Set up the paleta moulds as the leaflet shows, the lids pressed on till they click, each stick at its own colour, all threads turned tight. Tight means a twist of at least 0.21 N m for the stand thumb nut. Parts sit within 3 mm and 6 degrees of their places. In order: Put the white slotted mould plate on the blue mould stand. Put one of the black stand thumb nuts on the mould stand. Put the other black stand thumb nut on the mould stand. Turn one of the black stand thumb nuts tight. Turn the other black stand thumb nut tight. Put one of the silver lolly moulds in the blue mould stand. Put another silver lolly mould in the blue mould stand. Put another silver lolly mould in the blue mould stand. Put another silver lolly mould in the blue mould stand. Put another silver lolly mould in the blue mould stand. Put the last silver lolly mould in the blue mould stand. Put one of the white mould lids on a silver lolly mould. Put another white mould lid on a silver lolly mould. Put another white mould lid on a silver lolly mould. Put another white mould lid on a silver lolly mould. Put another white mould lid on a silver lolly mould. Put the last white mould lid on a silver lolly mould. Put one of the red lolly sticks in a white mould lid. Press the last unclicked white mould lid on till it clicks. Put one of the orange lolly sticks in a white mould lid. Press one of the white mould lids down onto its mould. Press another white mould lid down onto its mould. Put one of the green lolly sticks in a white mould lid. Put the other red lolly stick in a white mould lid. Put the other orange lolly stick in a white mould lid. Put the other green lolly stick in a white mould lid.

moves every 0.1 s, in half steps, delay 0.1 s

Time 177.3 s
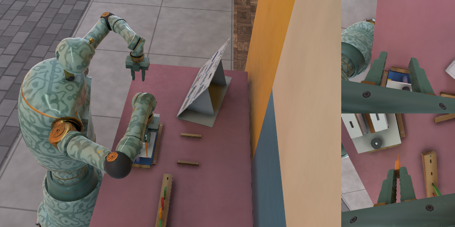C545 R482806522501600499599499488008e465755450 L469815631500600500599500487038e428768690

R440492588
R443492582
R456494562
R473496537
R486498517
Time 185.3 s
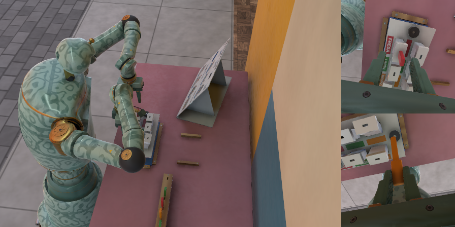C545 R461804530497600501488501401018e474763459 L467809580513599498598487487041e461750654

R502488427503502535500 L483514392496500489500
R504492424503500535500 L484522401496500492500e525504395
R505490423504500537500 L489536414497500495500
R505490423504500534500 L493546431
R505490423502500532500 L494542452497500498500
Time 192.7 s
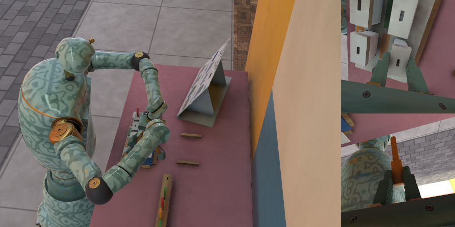C545 R464799492439579508486500401018e450768433 L483830543481598503597520487028e474770610

L492496504497500478500
L493496502496500479500
L492496501496500482500
L494500501499500489500
L497506500500500497510
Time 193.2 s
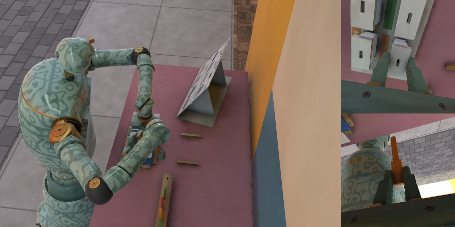C545 R463799492439579508486500401018e450768433 L481829543500600500599500487028e474767615

L500506500
L500498500
L499484502
R498498503 L499466502
R499500517 L499444502
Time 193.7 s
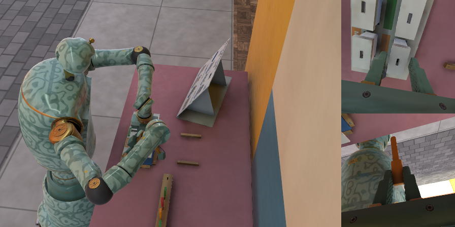C545 R463799492439579508486500401018e450768433 L482827543500600500599500487038e474766615

R500500536 L498430506497500500510
R500500564500498497500 L494424523489500501500
R502500591 L488430544482500504517
R502500604 L482446565473500504500
R502500604 L480460576465500505513
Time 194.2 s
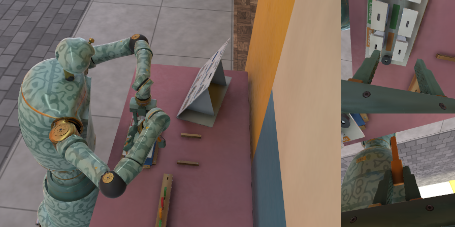C545 R464799508440580507488499401018e460770441 L480809550499599489599499487060e471757624

R502500604 L478468582461500507500
R502500604502500497500 L478470582463500509512
R502502604 L477470581464500507500
R501502595 L479472575467500507505
R500500574 L485478557475500506500
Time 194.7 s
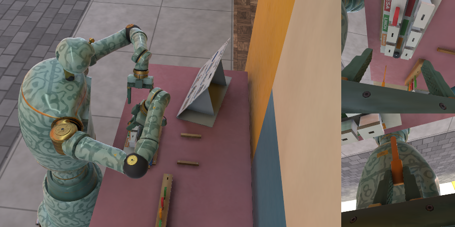C545 R465800536441581507488500401018e477773462 L474800572495589455599499487090e461767661

R501500547 L490486535485500503500
R501500521 L493494515493500502500
hold
hold
R498500499
R498502499500500497500
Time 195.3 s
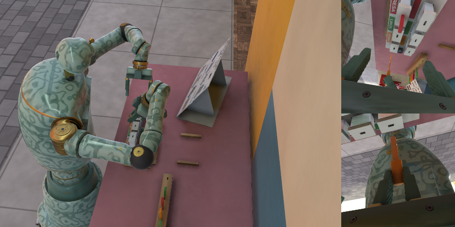C545 R465800545441581508488500401018e482773473 L473797579493584446599500487090e452773673

R502510501499500494500
R503520502499502494500
R503524502
R503522500500502497500
R500512500
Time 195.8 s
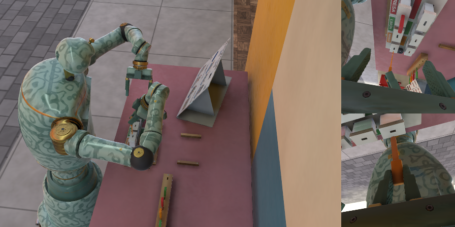C545 R465804546444582508487500401018e482775472 L473797579493584446599500487090e452773673

hold
hold
hold
R497502498
R497506495
R498510496
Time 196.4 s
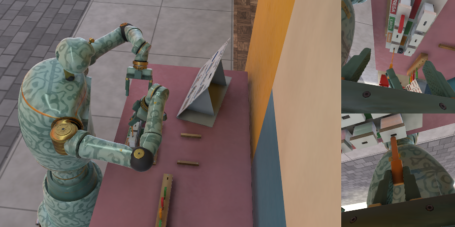C545 R465805546445583508486500401018e482776472 L473797579493584446599500487090e452773673

R498514499
R500514500
R500510500
hold
hold
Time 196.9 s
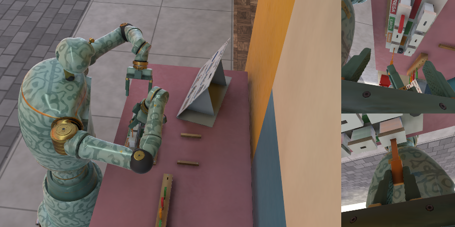C545 R465809545445583508486500401018e481778471 L473797579493584446599500487090e452773673

R497500500
hold
R498502499
R500514500
R500528500
R498540499
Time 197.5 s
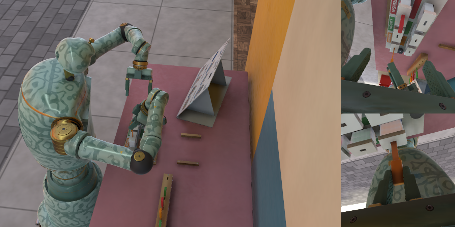C545 R465812545445583508486500401018e481778471 L473797579493584446599500487090e452773673

R498546499
R499544502
R499534502
R500518500
hold
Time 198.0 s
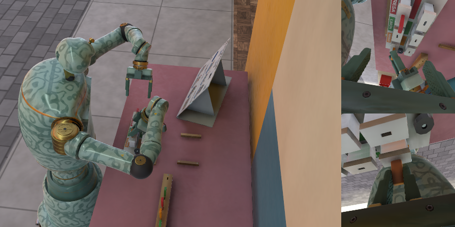C545 R465822545445583508487501401018e481785470 L473797579493584446599500487090e452773673

hold
hold
R498504499500500500514
hold
hold
hold
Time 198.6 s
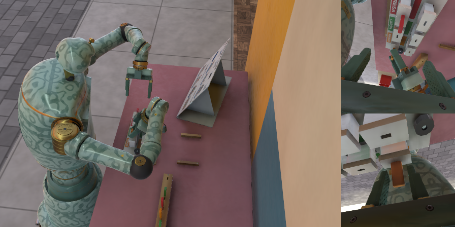C545 R465823545445583508486501401032e481785470 L473797579493584446599500487090e452773673

R499492502 L498500509
R500480500 L498506522506500499500
R500460500498502499500 L496516543514500498500
R500438497495506496500 L495524570524500496500
R508436481488518493497 L492530591529500495500
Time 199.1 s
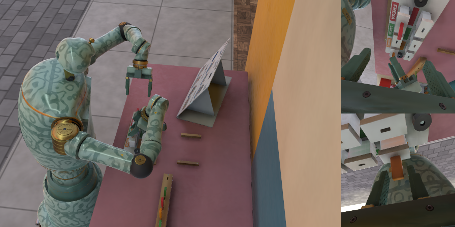C545 R466818545445583508486500401032e481782470 L472799584494587451599500487090e450772676

R524456450476534489500 L492534601534500496500
R540482424473544486500 L494536605534500496500
R545506411472546483500 L494536605537500496500
R546520409472548483495 L493534602537500496500
R546522409475550483500 L494530597534502496500
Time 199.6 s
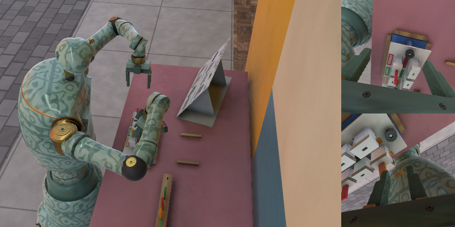C545 R473809530458590507454485412029e475773458 L471809612498598478599500487090e437771685

R546522409478550483500 L495524580525500497500
R549522409478550483500 L496516553518500496500
R548522408479552481500 L498510532511500499500
R548522408482552481500 L500504513507500501500
R548520408485552480500 L499500502
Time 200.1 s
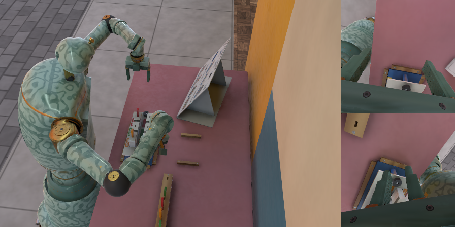C545 R487815505476597504416481449024e462772442 L469815630500600499599500487090e429772690

R549520409486552482500
R548520410489552481500
R544520415492550481500
R535516431494540485500
R524510453496526489500
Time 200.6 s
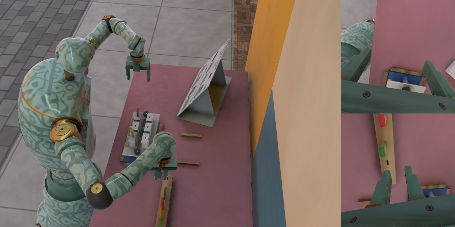C545 R500821480495600502400495497024e449775432 L469815631500600500599500487090e429771690

R514506476498514493500
R506502489498506496500
hold
hold
R499512504500502500500
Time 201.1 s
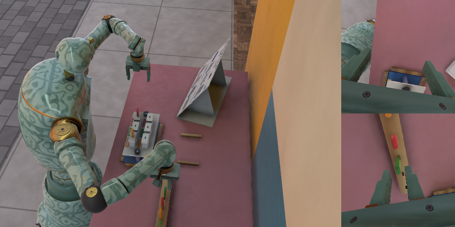C545 R504822474500600500401500511024e446776430 L469815631500600500599500487090e429771690

R501524508
R501536506
R500542503
R500538500
R498528499
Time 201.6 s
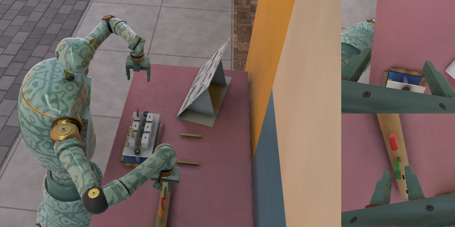C545 R504830475500600500401500512024e447779430 L469815631500600500599500487090e429771690

R498514499
hold
hold
R499498502500500500476
hold
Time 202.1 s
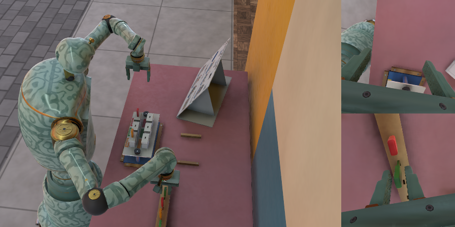C545 R504834475500600500401500512024e446780430 L469815631500600500599500487090e429771690

hold
hold
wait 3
R500484500
R500466500
R500444500
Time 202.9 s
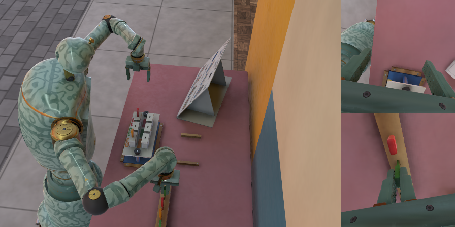C545 R504833475500600500401500512008e446780430 L469815631500600500599500487090e429771690

R499424502e505468504
R497410510
R492404527
R486420553
R481442579
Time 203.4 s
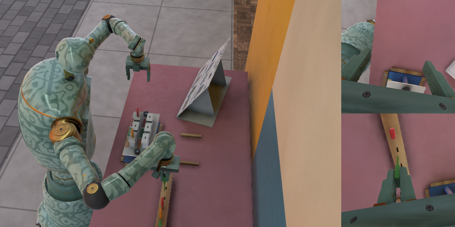C545 R503811478501600500401501512008e448772432 L469815631500600500599500487090e429771690

R477468597
R475488603
R474498604
R474500604
R473500609
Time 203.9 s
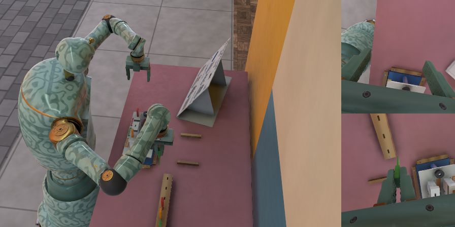C545 R497803503501600500401501512008e462767443 L469815631500600500599500487090e429771690

R473500609
R474500607
R475500605502500501500
R474502607
R474502607
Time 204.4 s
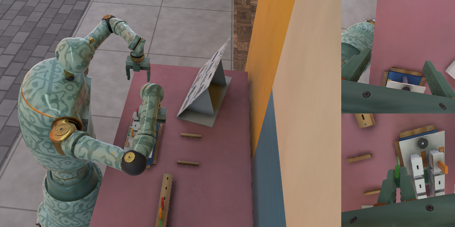C545 R490803533500600499401500512008e478767464 L469815631500600501599500487090e429771690

R475500603
R477500594
R483500570
R491500544
R495500519
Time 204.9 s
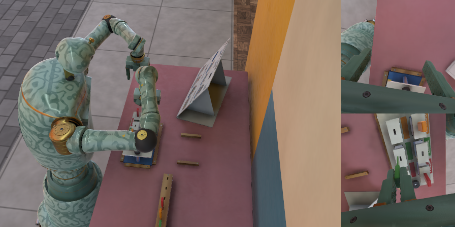C545 R484803558500600499401500512008e485767489 L469815631500600500599500487090e429771690

R498500506
hold
hold
R498508493
R499518489
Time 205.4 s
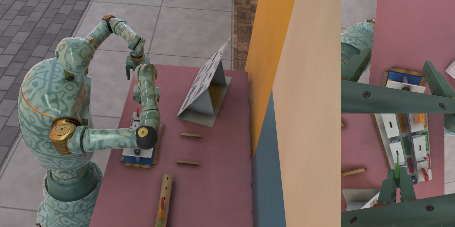C545 R483803561500600500401500512008e485767491 L469815631500600500599500487090e429771690

R499522492
R500522497
R500520500
R498516499
R498508499
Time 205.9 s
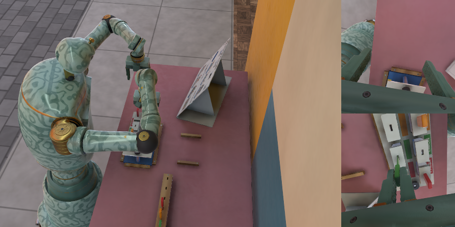C545 R483809560500600500401500512008e485771489 L469815631500600500599500487090e429771690

hold
hold
R499514502
R500530500
R498544499
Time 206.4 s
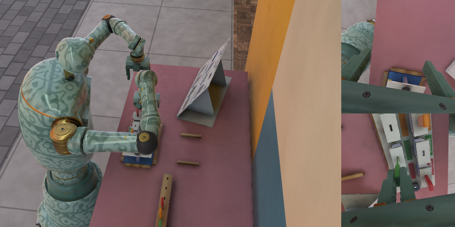C545 R483811560500600500401500512008e486773489 L469815631500600500599500487090e429771690

R498550499
R498546499
R500534500
R500518500
hold
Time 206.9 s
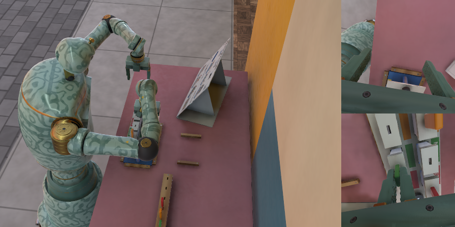C545 R483823559500600500401500512008e486780488 L469815631500600500599500487090e429771690

R500512500
hold
R500512500499500502514
hold
R500512500500500500500
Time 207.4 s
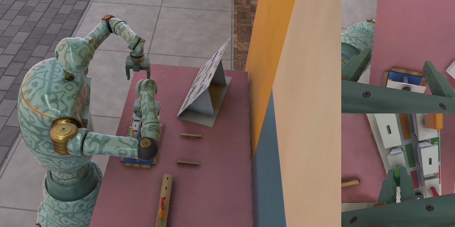C545 R483823559500600500401500512008e486780488 L469815631500600500599500487090e429771690

hold
R498494499
R498482499
R498464499
R499438494
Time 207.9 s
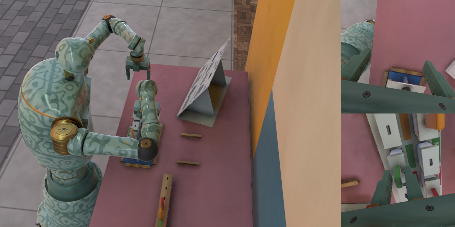C545 R483823559500600500401500512022e486780488 L469815631500600500599500487090e429771690

R501420486
R507434452
R513460419
R518490400
R520510394499498502503
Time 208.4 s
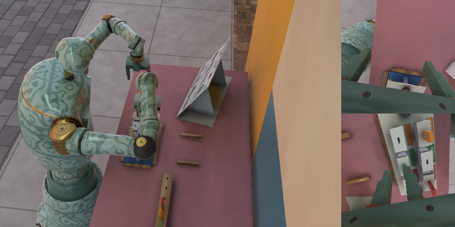C545 R485807549500600500401500512022e483770479 L469815631500600500599500487090e429771690

R519518392
R519522392
R520522391498500499500
R519520392
R517522391
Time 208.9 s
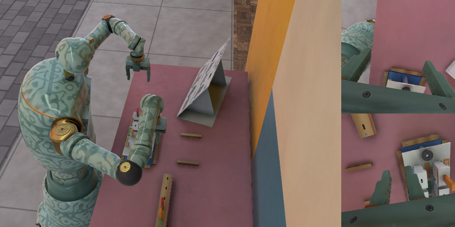C545 R491811520500600501401500511025e471772452 L469815631500600500599500487090e429771690

R519522392
R520522391
R520522391
R520520394
R520520394
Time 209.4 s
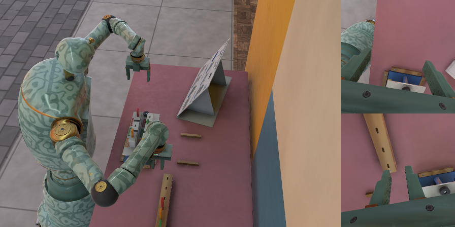C545 R497817490500600501401500511025e452775434 L469815631500600500599500487090e429771690

R519520395
R517518404
R513514429
R509510453
R503504477
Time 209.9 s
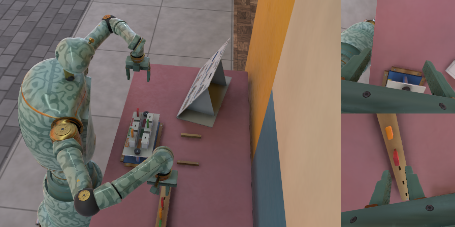C545 R502822464500600501401500511025e440777427 L469815630500600500599500487090e429771690

hold
hold
R500500500
R499502502
R496512505500504500500
R495522509500506500500
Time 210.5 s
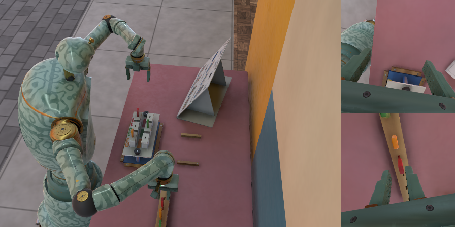C545 R502822461500600500401500511025e439777427 L469815631500600500599500487090e429771690

R497534508500506500500
R496544505
R497540500
R498530499
R500516500
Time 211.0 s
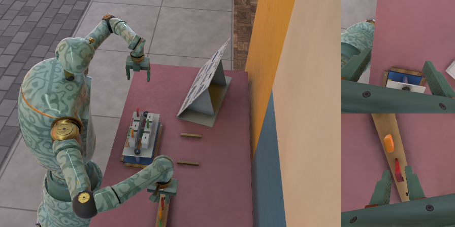C545 R501832463500600500401500515025e439779427 L469815631500600500599500487090e429771690

hold
hold
R498498499500500500475
hold
hold
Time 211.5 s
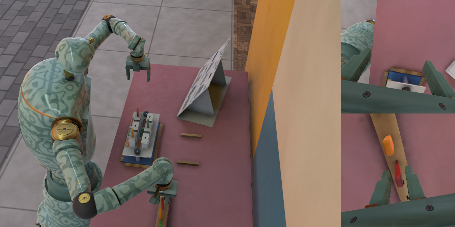C545 R501834463500600500401500515020e439780427 L469815631500600500599500487090e429771690

hold
hold
hold
R497486500
R497468500
R497446500
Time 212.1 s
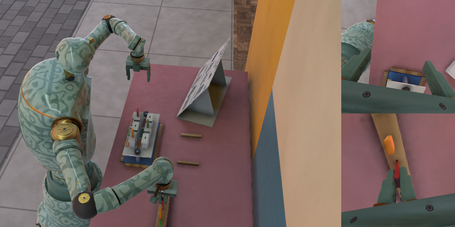C545 R502832462500600500401500515008e439780427 L469815631500600500599500487090e429771690

R498428503
R498414512
R503408522e524468511
R508416547e539466521
R511436573500498500500e549468529
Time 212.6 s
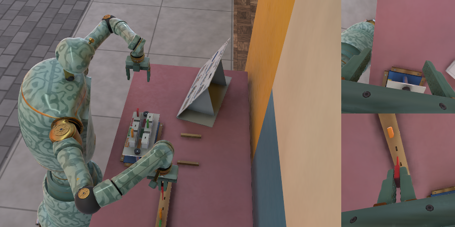C545 R502811466500600500401500515008e441774428 L469815631500600500599500487090e429771690

R513462590e560480537
R514484598e562492541
R516496602e566496549
R514496605e565492557
R509498604
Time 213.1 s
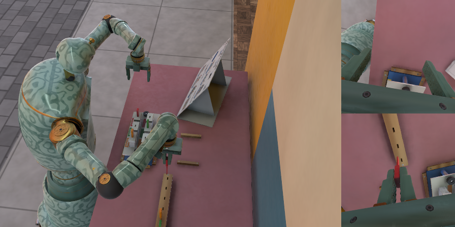C545 R506803492500600499401500514008e458769439 L469815631500600501599500487090e429771690

R506500605503498500500
R499502604
R495500603
R488500603
R479500603
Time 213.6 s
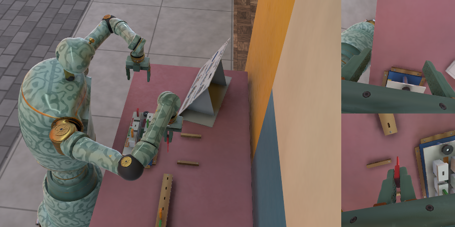C545 R506803521500600500401500513008e474768457 L469815631500600501599500487090e429771690

R473500601500498500500
R470500599
R464498597
R459498597
R457500593
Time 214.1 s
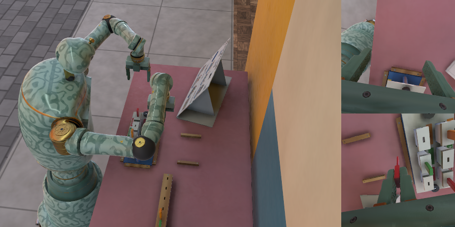C545 R498803549500600499401500513008e483768479 L469815631500600500599500487090e429771690

R455500592503498500500
R458500589
R463500583
R473500560
R481498536
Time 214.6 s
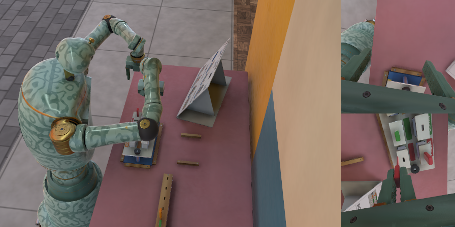C545 R487804574500600500401500512008e486768502 L469815631500600500599500487090e429771690

R490498515
hold
hold
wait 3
R501500498
hold
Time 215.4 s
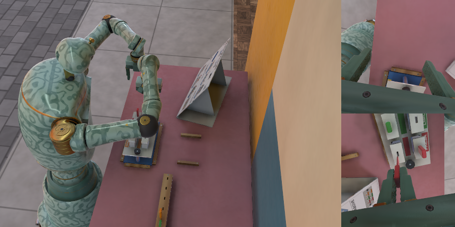C545 R485804577500600500401500512008e485768507 L469815631500600500599500487090e429771690

hold
R498498499
hold
R497504498
R497512495
R497518495
R497520498
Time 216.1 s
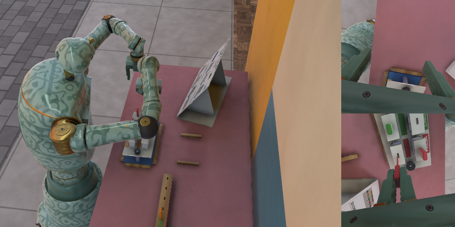C545 R485806576500600500401500512008e486769506 L469815631500600500599500487090e429771690

R498518499
R500516500
R500512500
hold
hold
